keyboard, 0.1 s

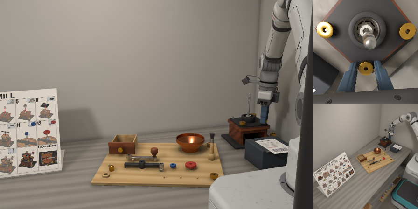R 414 380 1157, -3 100 4, 49 -1 87, 30. Base. Camera 488, -1 26 97, 100 3 0

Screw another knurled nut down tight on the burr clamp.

> x16
